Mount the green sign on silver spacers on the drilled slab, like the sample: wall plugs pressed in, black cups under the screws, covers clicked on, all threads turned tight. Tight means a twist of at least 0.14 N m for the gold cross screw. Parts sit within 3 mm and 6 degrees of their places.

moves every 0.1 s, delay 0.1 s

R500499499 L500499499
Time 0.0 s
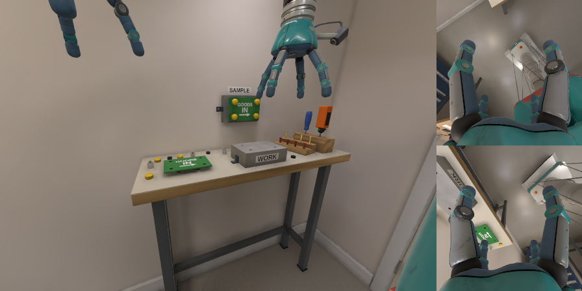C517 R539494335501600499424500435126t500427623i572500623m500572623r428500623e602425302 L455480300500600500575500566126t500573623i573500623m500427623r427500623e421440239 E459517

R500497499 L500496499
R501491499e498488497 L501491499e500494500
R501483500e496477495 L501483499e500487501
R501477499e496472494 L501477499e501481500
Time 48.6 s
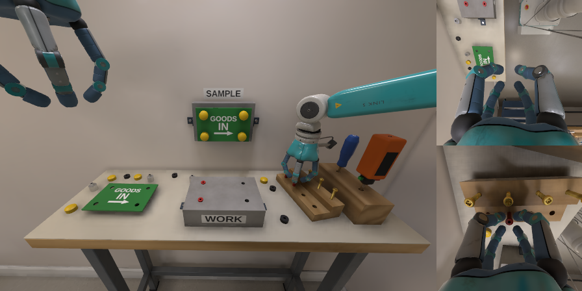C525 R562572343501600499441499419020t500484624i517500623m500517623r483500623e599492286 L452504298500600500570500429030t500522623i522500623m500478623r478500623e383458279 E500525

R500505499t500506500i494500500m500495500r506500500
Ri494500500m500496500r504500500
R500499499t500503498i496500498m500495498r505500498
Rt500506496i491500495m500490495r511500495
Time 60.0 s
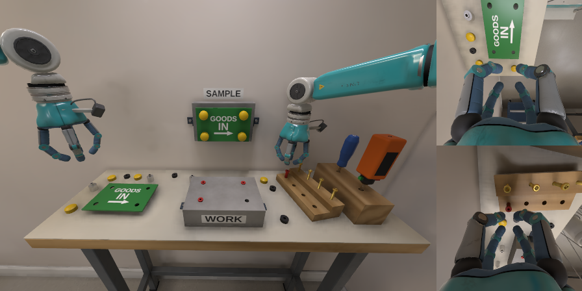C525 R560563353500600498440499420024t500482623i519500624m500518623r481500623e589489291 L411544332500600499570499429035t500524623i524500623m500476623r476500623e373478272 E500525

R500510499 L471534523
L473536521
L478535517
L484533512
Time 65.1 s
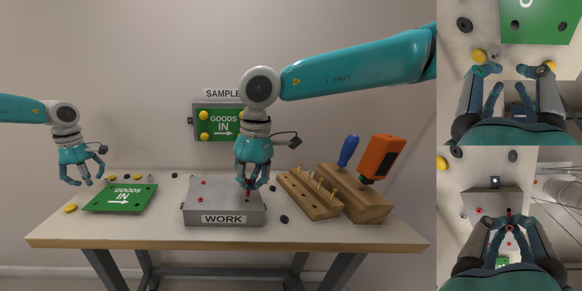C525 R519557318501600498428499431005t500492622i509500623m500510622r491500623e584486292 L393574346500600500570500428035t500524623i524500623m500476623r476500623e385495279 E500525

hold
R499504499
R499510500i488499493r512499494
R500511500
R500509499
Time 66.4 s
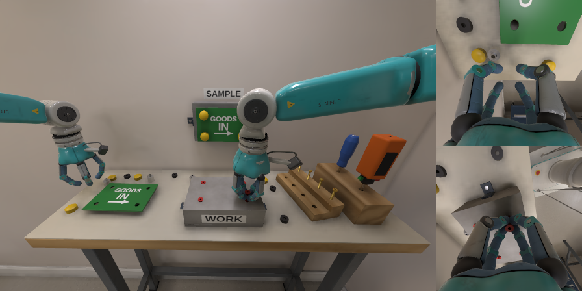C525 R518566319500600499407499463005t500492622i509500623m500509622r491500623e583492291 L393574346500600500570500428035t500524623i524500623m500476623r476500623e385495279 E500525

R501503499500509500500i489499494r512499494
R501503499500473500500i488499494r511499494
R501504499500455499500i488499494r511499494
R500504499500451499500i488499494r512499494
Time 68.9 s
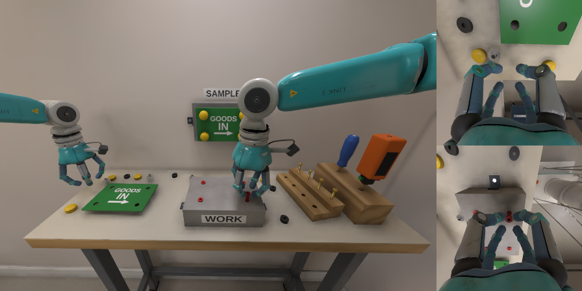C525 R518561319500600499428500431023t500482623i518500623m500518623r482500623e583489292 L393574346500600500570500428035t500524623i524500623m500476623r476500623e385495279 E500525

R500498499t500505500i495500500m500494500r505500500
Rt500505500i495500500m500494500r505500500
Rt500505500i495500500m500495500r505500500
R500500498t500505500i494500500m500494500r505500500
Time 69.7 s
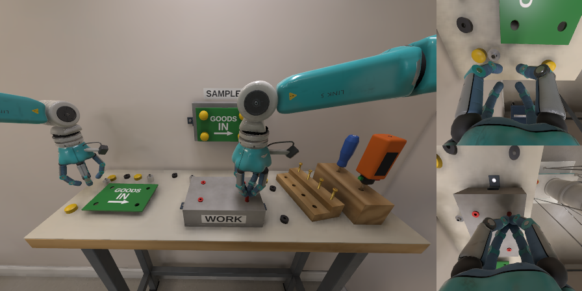C525 R518562319500600499428499431003t500492624i508500625m500508625r492500624e583490292 L393574346500600500570500428035t500524623i524500623m500476623r476500623e385495279 E500525

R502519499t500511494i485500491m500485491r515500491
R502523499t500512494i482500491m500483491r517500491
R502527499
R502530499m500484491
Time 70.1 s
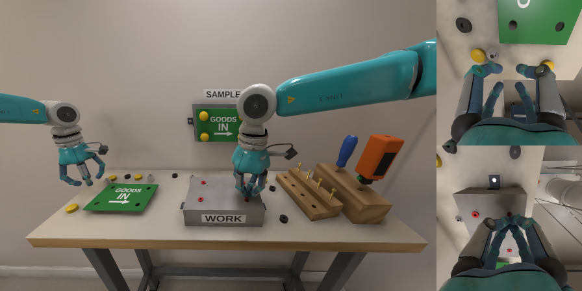C525 R518564320500600500428500431000t500494624i508500624m500507624r492500624e582491293 L393574346500600500570500428035t500524623i524500623m500476623r476500623e385496280 E500525

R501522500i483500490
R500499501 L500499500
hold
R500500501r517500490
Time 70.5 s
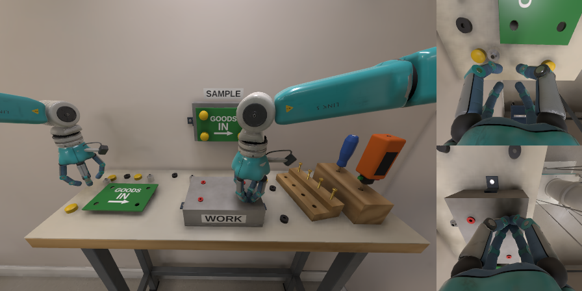C525 R518568319500600499428499431000t500494624i507500624m500507624r493500624e582493292 L393574346500600500570500428035t500524623i524500623m500476623r476500623e385495279 E500525

hold
hold
R500499500 L503499503500508500500t500502500i503500500m500497500r497500500
R501496500 L505499507500515500500t500511500i511500500m500489500r489500500
R502489500 L507498508500518500500t500518500i518500500m500482500r482500500
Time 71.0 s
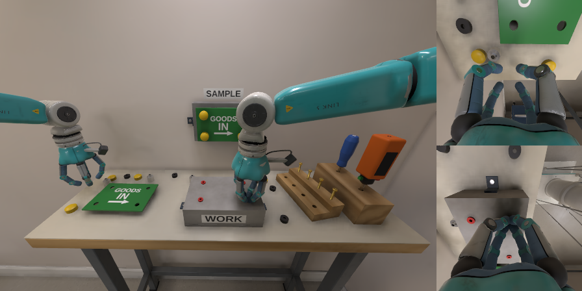C525 R518568319500600499428499431000t500494624i507500624m500507624r493500624e582493292 L394574347500600500566500425036t500525623i524500623m500476623r475500623e386495279 E500525

R505480500 L506498507500517500500m500484500
R512475497 L504498503501510500500
R520475497 L502498500501504500500
R531476496
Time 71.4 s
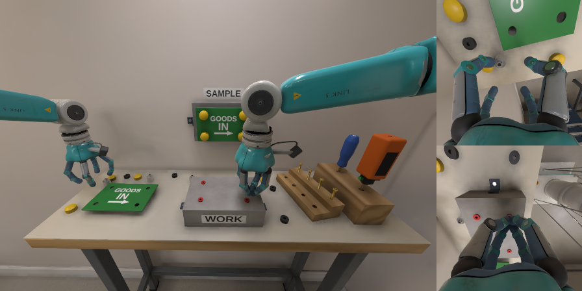C525 R521561318500600499428500431000t500494624i507500624m500506624r493500624e586489292 L396574350500600500548500412069t500542623i541500623m500459623r459500623e390496282 E500525

R540477495
R547478495
R549480494
R549481494t500504497i492500496m500493496r507500496
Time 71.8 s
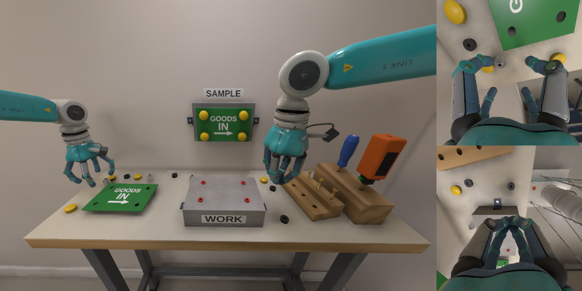C525 R537551317500600499428500431000t500494624i507500624m500506624r493500624e602482287 L396574350500600500547500412072t500542623i542500623m500458623r458500623e390496281 E500525

R548481495
R547483495i493500496m500494496
R543487495r507500496
R533494497
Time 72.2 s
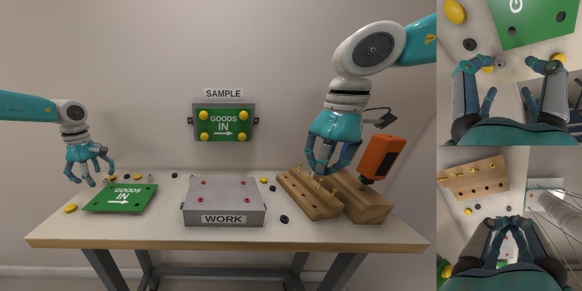C525 R559544315500600499428500431000t500493623i507500624m500507624r493500624e619475277 L396574350500600500547500412072t500543623i542500623m500457623r458500623e390496281 E500525

R523501498
R514508498
R507511499t500504498
R503507499
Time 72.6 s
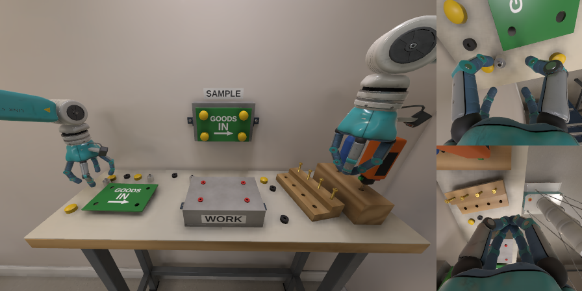C525 R570544314500600499428499431000t500493623i507500624m500507623r493500624e626474271 L396574350500600500547500412072t500543623i542500623m500457623r458500623e390496281 E500525

hold
hold
L499504500
Rr506500497 L499509500
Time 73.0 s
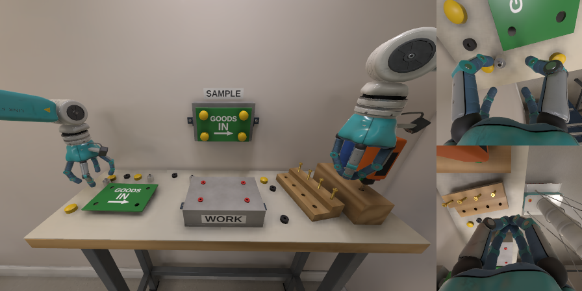C525 R571546314500600499428500431000t500493623i507500624m500507623r493500624e626475271 L396574350500600500547500412072t500543623i542500623m500457623r458500623e390496281 E500525

Ri493500497m500494497 L501511500
L501511499
R500499499 L500510499
Ri493500496 L500508499t500496500i496500500m500504500r504500500
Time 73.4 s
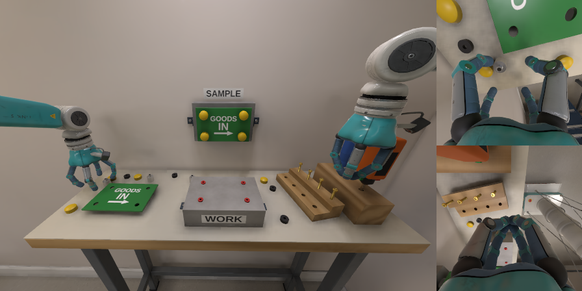C525 R571546314500600499428500431000t500493623i507500624m500507624r493500624e626475270 L396579350500600500548500412072t500543623i542500623m500457623r458500623e393499282 E500525

L499504499t500488500i488500500m500512500r512500500
Rt500504497i494500496 Lt500488500m500512500
Lt500487500i488500500m500512500r512500500
L500498499t500487500i488500500m500512500r512500500
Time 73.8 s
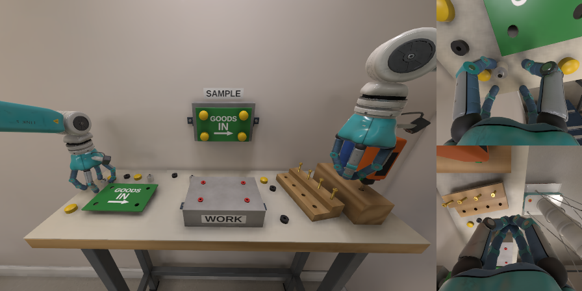C525 R571546314500600499428500431000t500493623i507500624m500507624r493500624e626475270 L396582350500600500548500412054t500533624i534500623m500466623r466500623e395500283 E500525

Lt500487500i488500500m500512500r512500500
Rt500503498 Lt500487500i488500500m500512500r512500500
Ri494500497 Lt500494500i489500500m500512500r511500500
Lt500495500i494500500m500506500r505500500
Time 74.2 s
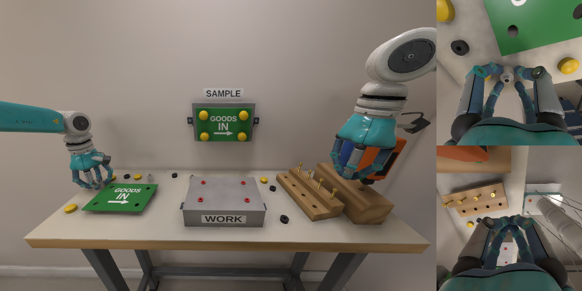C525 R571546314500600499428500431001t500493623i507500624m500507624r493500624e626475271 L396581350500600500547500412026t500518624i521500623m500479623r479500623e395500283 E500525

Lt500498499r503500499
Lt500494497i495500497m500505497r504500497
Lt500492496i491500495m500510495r509500496
Lr508500496
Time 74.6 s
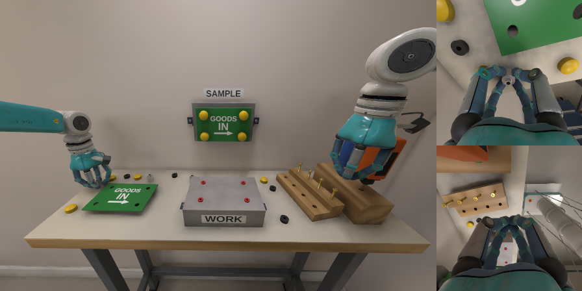C525 R571546314500600499428500431001t500493623i507500624m500507624r493500624e626475271 L396581350500600500547500412018t500514623i516500623m500484624r485500623e395500283 E500525

Lr507500497
Lr506500497
Li493500497
Rr505500497
Rm500495497
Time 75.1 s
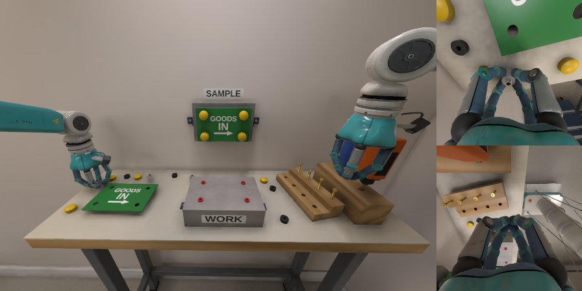C525 R571546314500600499428500431001t500493623i507500624m500507624r493500624e626475271 L396581350500600500547500412016t500514623i515500623m500484623r486500622e395500283 E500525

hold
L500497499
L500491499
L501484499
L500479499
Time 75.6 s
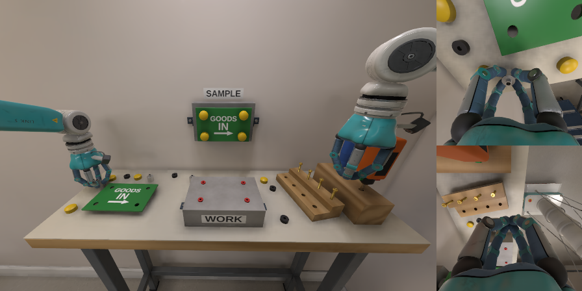C525 R571546314500600499428500431001t500493623i507500624m500507623r493500624e626475271 L396580350500600500547500412016t500514623i515500623m500484623r486500622e394499282 E500525

L500477499
L500476499499499500500
L502478499
L509484497
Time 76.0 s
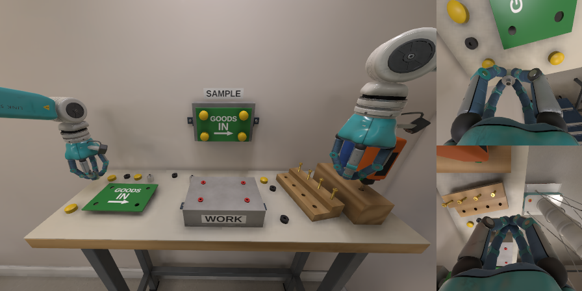C525 R571546314500600499428500431001t500493623i507500624m500507623r493500624e626475271 L396571350500600500548500412016t500514623i515500623m500484623r486500622e389494282 E500525

L517490495500499500500
L530491492500498500500
Ri495500497 L542491489500497500500
Rm500495497 L548491488500497500500
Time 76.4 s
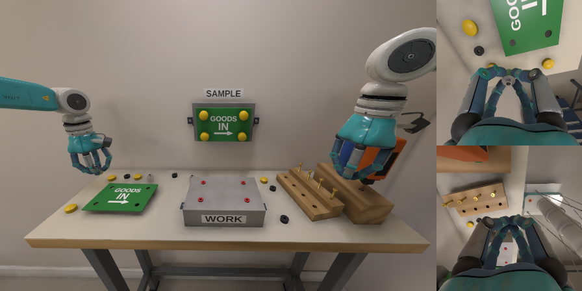C525 R571546314500600499428500431001t500493623i507500624m500507623r493500624e626475271 L404566348500600499550499413016t500514623i515500623m500484623r486500622e387491281 E500525

L551491487500497500500
L552491486500497500500
L552491487500497500500
L551492487500496500500
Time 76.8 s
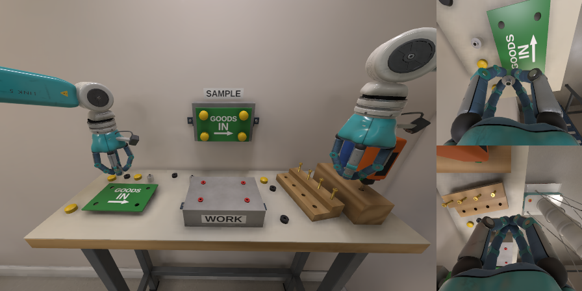C525 R571546314500600499428500431001t500493623i508500623m500507623r493500623e626475271 L423563343500600500553500415016t500514623i515500623m500484623r486500622e390490283 E500525

L552492486500496499500
L552491486500497499500
L551491487500497500500
L552491487500497500500
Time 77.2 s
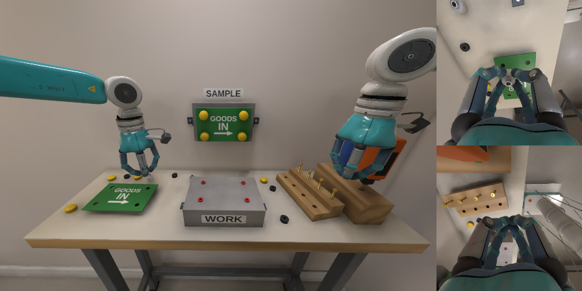C525 R571546314500600499428500431001t500493623i508500623m500507623r493500623e626475271 L449560337500600500558500418016t500514623i515500623m500484623r486500622e398490287 E500525

L552491486500497500500
L552491487500496500500
L552492487500496500500
L552491487500497500500
